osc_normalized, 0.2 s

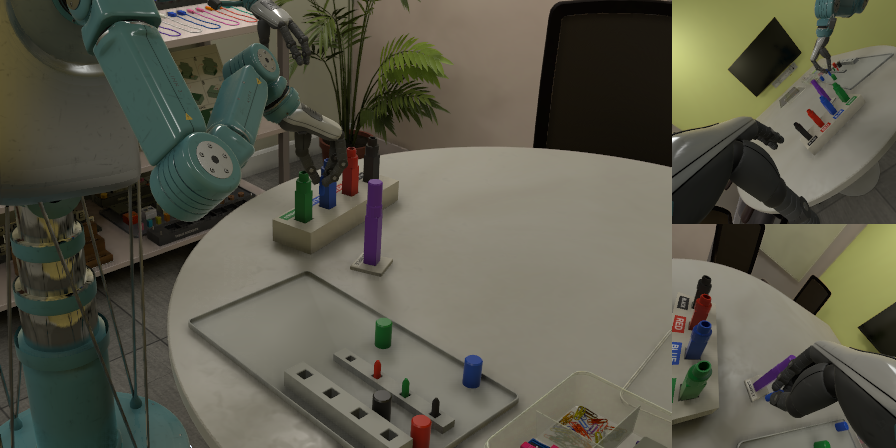R 362 -334 174, 4 -2 -100, 85 -53 5, 0, tips 16 39 124, 22 54 125, 4 54 125. L 592 103 234, 4 -26 -97, -17 95 -26, 96, tips 15 12 123, 21 -106 124, 4 -106 125. Base. Camera -444 -1375 747, 56 69 -45, 78 -62 2

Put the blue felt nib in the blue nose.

[0.243, 0.258, 0.047, -0.014, -0.009, 0.224, 1.00, 0.000, 0.000, 0.000, 0.000, 0.000, 0.000, 0.000, 0.000, 0.000, 0.000, 0.000, 0.000, 0.000, 0.000, 0.000, -1.00, 0.000, 0.000, 0.000, 0.000, 0.000, 0.000, 0.000, 0.000, 0.000, 0.000, 0.000, 0.000]
